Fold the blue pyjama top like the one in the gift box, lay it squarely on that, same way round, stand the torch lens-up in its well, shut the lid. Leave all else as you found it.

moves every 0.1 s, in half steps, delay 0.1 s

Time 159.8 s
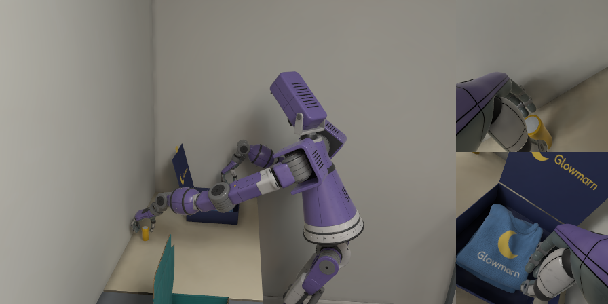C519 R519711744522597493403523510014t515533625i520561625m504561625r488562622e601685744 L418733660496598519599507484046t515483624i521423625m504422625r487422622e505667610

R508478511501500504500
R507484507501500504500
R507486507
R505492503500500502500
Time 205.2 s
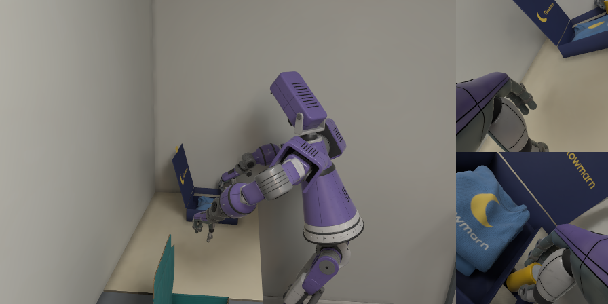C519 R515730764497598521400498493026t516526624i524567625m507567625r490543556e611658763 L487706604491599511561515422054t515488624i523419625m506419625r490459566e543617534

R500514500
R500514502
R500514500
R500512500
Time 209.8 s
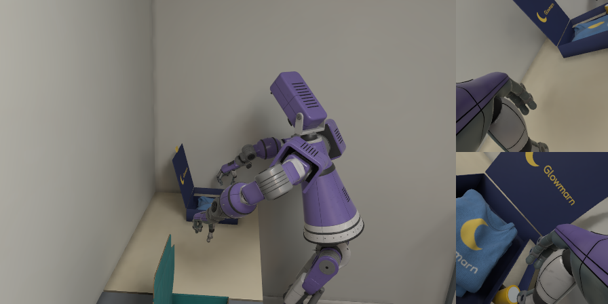C519 R513714759495598520400495498043t515518624i524575625m507576626r490540566e612653765 L487706604491599511561515422054t515488624i523419625m506419625r490459566e543617534

R491472479495506505500m500499500
R489472481497506507500
R491478483497506505500
R494482487496506503500
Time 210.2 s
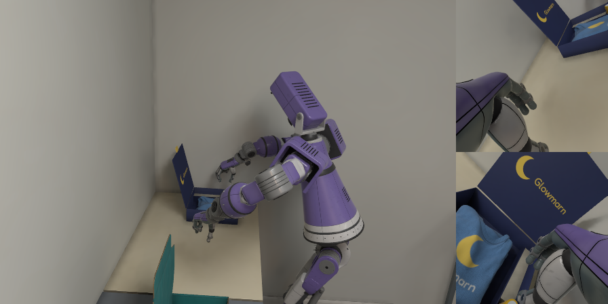C519 R511708754492598517400491503041t515519624i524575625m507575626r490540566e611653765 L487706604491599511561515422054t515488624i523419625m506419625r490459566e543617534

R495486491498504502500
hold
hold
hold
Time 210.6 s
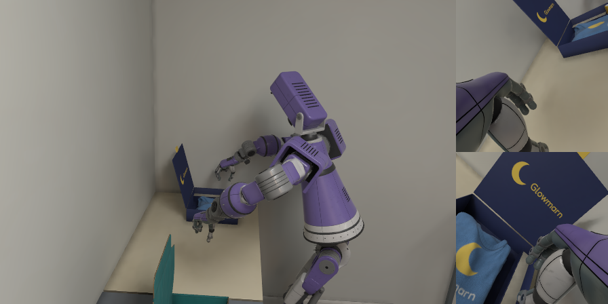C519 R510706753491598516401490505041t515519624i524575625m507575625r490540566e611653765 L487706604491599511561515422054t515488624i523419625m506419625r490459566e543617534

Re502508498
Re505526493
Re506540487
Re505548483
Re505550479
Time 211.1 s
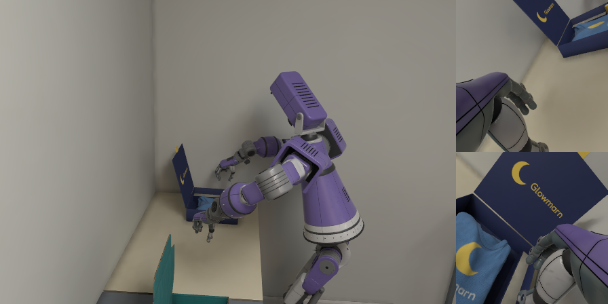C519 R510706753491598516401490505041t515519624i524575625m507575626r490540566e612660762 L487706604491599511561515422054t515488624i523419625m506419625r490459566e543617534

Re503554477
Re500554474
R500500498500500500500e497556470
Re496556464
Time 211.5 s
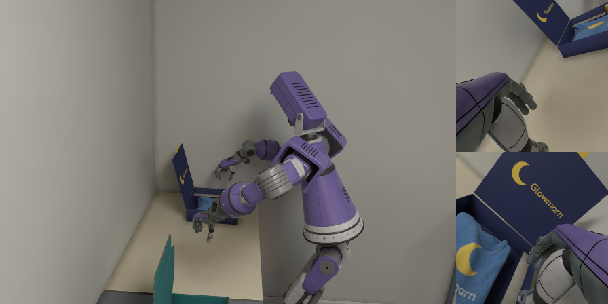C519 R510706753491598516401490505041t515519624i524575625m507575626r490540566e612668759 L487706604491599511562514422054t515488624i523419625m506419625r490459566e543617534

Re492556461
Re490554459
R500502500
hold
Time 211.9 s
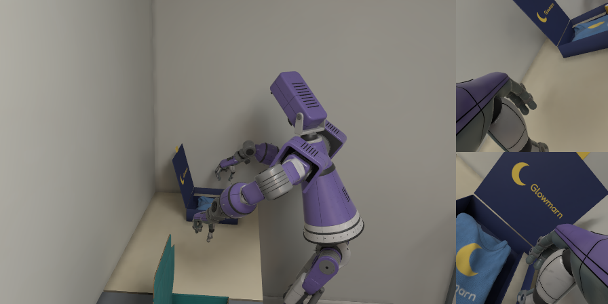C519 R510706753491598515401490505041t515519624i524575625m507575626r490540566e611681750 L487706604491599511561514422054t515488624i523419625m506419625r490459566e543617534

hold
R500500500
hold
R498498500
R493492497498500500500
R489484492498502502500
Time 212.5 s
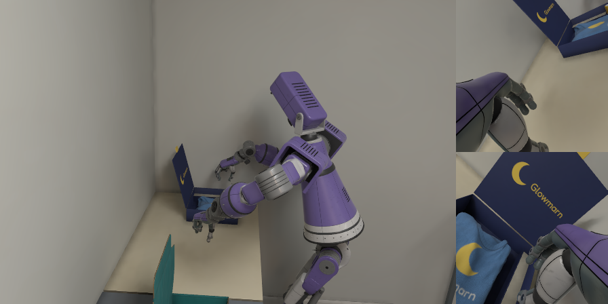C519 R510706753491598516401490505041t515519624i524575625m507575626r490540566e610680750 L487706604491599511561515422054t515488624i523419625m506419625r490459566e543617534

R482476489497502505500
R476470486497502505500
R472466486496502503500
R469462484497502505500
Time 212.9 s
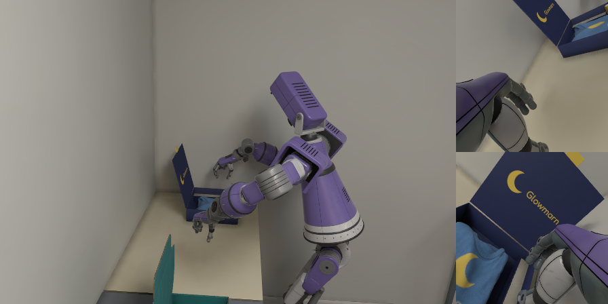C519 R506701751488598514401487507041t515519624i524575625m507575626r490540566e605680749 L487706604491599511561515422054t515488624i523419625m506419625r490459566e543617534

R467458483497504505500
R463456483495504505500
R461454484495504505500
R461454484495502505500
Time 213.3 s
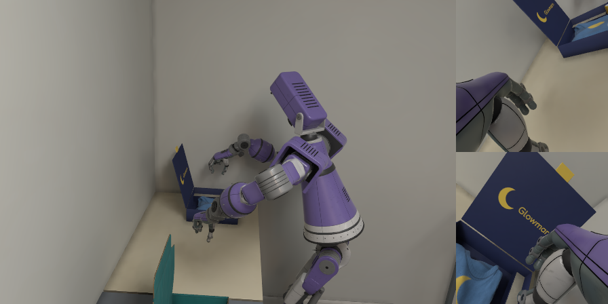C519 R499692747486598511402485510041t515519624i524575625m507575626r490540566e596678748 L487706604491599511561515422054t515488624i523419625m506419625r490459566e543617534

R461454484497502507500
R459456484497502507500
R462460488497504505500
R462458490
